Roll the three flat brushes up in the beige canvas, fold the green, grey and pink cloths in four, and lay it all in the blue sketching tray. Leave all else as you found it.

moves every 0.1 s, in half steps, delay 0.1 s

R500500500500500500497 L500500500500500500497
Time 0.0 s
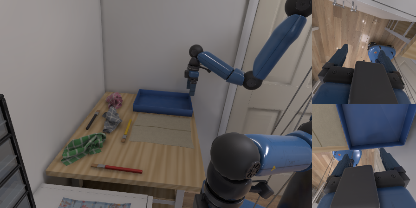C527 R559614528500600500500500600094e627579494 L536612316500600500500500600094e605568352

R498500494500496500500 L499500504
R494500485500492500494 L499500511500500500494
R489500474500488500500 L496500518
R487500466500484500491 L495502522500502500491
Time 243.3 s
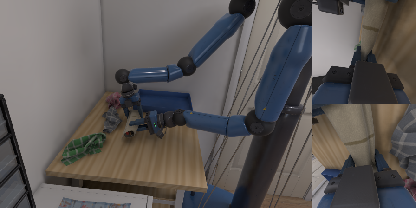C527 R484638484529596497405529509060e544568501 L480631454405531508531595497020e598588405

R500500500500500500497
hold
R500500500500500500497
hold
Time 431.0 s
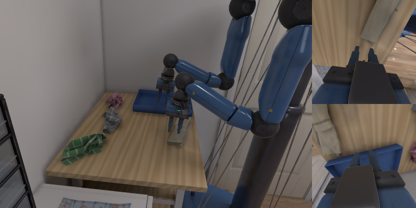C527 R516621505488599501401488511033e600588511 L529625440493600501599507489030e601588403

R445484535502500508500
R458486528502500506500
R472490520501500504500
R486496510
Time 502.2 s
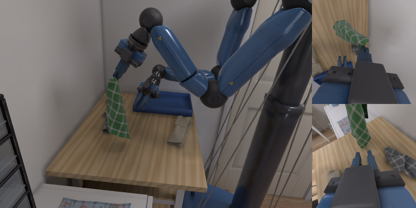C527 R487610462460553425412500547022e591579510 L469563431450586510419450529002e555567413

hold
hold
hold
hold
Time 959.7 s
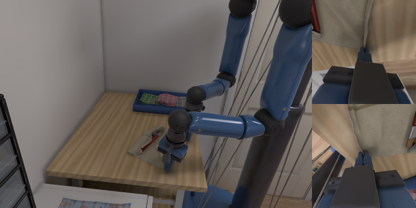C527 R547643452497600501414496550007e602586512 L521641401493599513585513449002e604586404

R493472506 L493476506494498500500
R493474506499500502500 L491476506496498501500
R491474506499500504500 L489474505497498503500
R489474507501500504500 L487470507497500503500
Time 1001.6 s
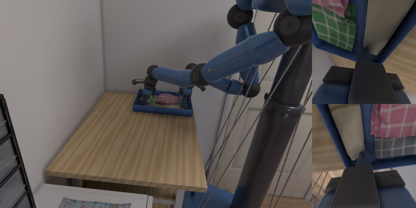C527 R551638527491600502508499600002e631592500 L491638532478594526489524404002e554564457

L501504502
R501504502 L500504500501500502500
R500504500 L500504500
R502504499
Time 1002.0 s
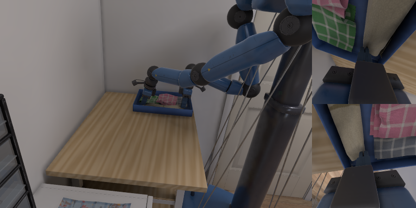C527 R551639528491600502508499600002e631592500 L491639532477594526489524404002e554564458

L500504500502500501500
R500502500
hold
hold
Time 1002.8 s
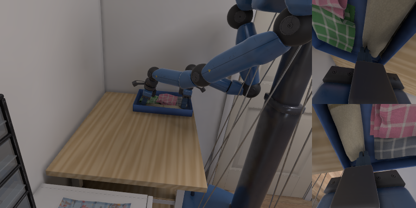C527 R552640528491600502508499600002e631592500 L491640532476593527489525404002e555565457

R500500500499500498505 L500500500500500500505
R500500500500500500507 L500500500500500500507
L500502500
R502502499500500500508 L500502500500502500508
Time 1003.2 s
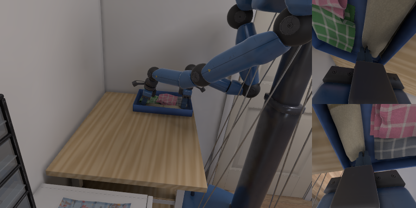C527 R552640528492600502508499600004e631592500 L491640532476593527489525404004e555564457

L500502500
hold
hold
hold
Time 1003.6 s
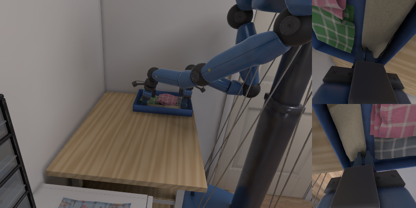C527 R552640528492600502508499600012e631592500 L491641532477593527488525404012e554564458

hold
hold
hold
hold
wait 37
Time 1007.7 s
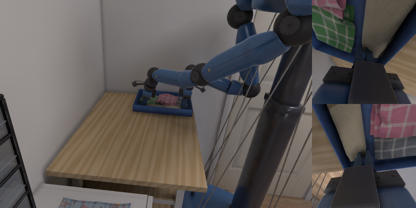C527 R552640528492600502508499600012e631592500 L491641533477593527488525404012e554564458

hold
hold
hold
hold
R500500500500500500504 L500500500500500500504
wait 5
R499496498 L502496499
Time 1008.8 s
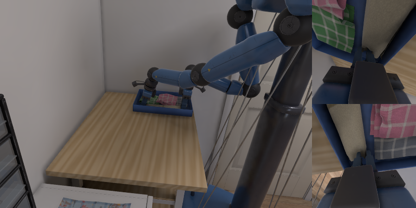C527 R552640528492600502508499600016e631592500 L491641533477593527488525404016e554564458

R499490498499500498500 L503490497
R500486500499500496500 L505488495
R500484500499500496500 L503486495
R500488500499500496500 L503486495
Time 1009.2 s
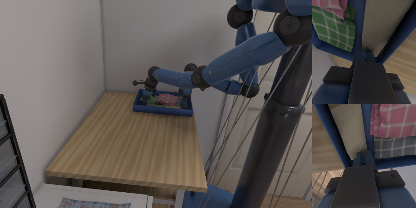C527 R552638528494600501508499600016e630593500 L492639532477593527488525404016e556566456

hold
hold
hold
hold
hold
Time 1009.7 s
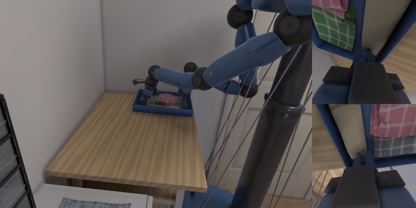C527 R552637528495600501508499600016e629593501 L492637531477593527488525404016e556568455

L499500502
hold
hold
hold
R500494500 L500496500
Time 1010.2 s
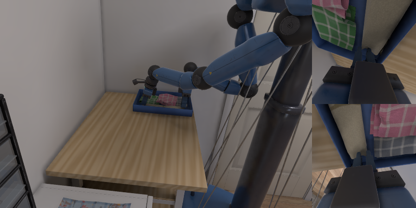C527 R552637528495600501508499600016e629593501 L492637532476593527488525404016e556567456

R500482500e500484500 L500482500e499482502
R500466500e500466500 L500464500e501464502
R500454500e500456500 L500454500e500456500
R502454499e500458500 L501456498e500458500
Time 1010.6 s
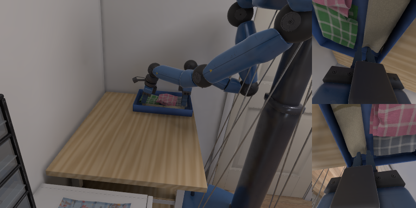C527 R552633528495600501508499600016e629590501 L492633532477593527488525404016e556563456

R500460500e500458500 L501460498e500458500
R500476500e502468499 L500474500e499466502
R500492500
hold
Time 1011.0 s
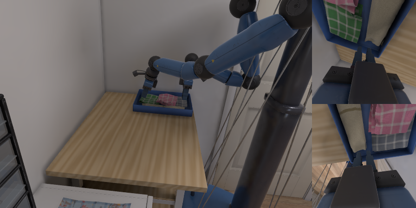C527 R552625528495600501508499600016e629581501 L492625532476593527488525404016e556555456

hold
hold
hold
R496492499501500502507 L504490484499494498508
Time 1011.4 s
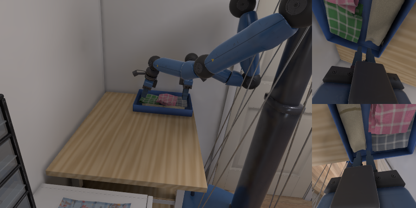C527 R552625528495600501508499600016e629581501 L492625532477593527488525404016e556555456

R491486496501498504514 L508482467501488498515
R488482493502496506500 L510476452501484496500
R485480491502496506513 L511472441500480494522
R483478490502494508500 L511470433502476493500
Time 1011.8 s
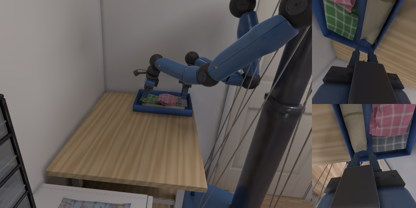C527 R550622527492600502506499600037e629581502 L493621524476594525498526403034e559561450

R481478491500494508507 L512470429502474493507
R480478489500494508500 L514474428502474493500
R482480488502494508504 L515478430500474494504
R484484486502494506500 L514482434501476496500
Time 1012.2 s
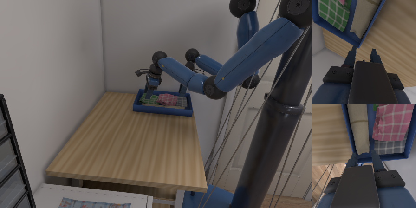C527 R545617524486599502501498600049e628581503 L497615508476594523518528406049e565571440

R483486484499492504504 L512486435501476496503
R483488482501490502500 L514490434501476496500
R484488479501490502503 L513490432503476495504
R483488475501490502500 L515490432503474495500
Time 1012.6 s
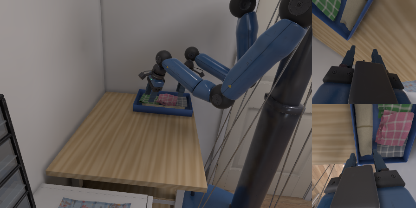C527 R542614520483599502495498600056e626582506 L500612494475595520536528411056e570576431

R483488474501490502504 L515490432501474496504
R482490472501490504500 L515490432501474496500
R482490472501490504503 L515492432503474495503
R484490469499490502500 L517494429503474495500
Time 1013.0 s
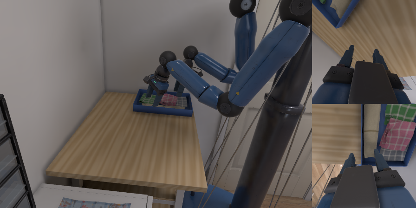C527 R538612515481598501487497599063e624583509 L503609479475595517554528421063e576580423

R483490467499490502504 L517494429501476496504
R483492467501490502500 L515494432501476496500
R484492469501490502503 L515494432501474496503
R486492469501492504500 L515494432501474496500
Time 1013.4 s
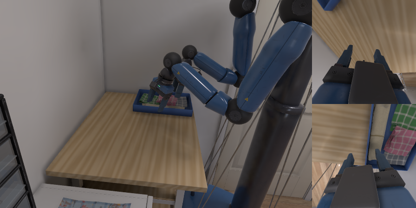C527 R534610507479598499480496598070e620584512 L507608463475596514569528433070e582583415

R486494469501492504500 L518496433501474496500
R485494467499490502500 L519496431503472497500
R486494464498490501504 L518496427503470497504
R485494460498490501500 L518498421501468498500
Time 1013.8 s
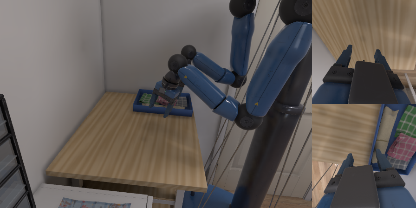C527 R531609500477597498473496596074e617584513 L511607448475596511582527450074e589585409

R483494459499490502500 L519498416502468499500
R484494457499490502500 L521498416504468499500
R486494456499490502503 L522496418503466497503
R487494458499490502500 L521496422501466498500
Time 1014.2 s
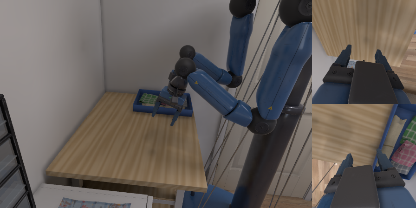C527 R528607491476597496466496594077e611585514 L516606430474596507592527472077e598586404

R487496460498492501500 L519498429501470498500
R489498466498494501500 L515498438501474498500
R490498471498494501503 L513500447500478500503
R492496479 L511500462500484500500
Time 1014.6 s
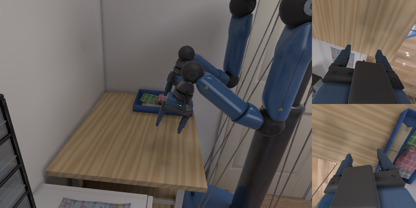C527 R525607483476597493461496592080e606586513 L519606415474597503596526494080e604586402

R497498488500498500500 L507500478499490498500
R498500494501498502500 L503498489
hold
hold
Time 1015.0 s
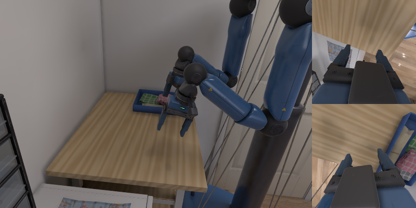C527 R524607480475597493459496591080e604586513 L521606410475597502597525500080e606586403

hold
hold
hold
hold
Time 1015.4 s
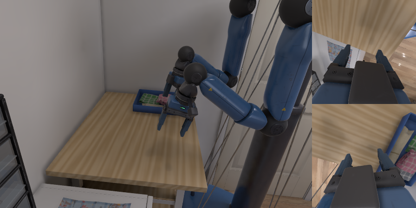C527 R524606480475597493459496591080e604586513 L521606410475597502597525500080e606586402

hold
hold
hold
hold
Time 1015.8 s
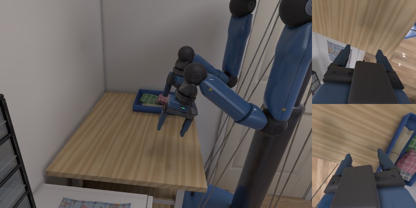C527 R524606480475597493459496591080e604586513 L521606410475597502597525500080e606586402

done
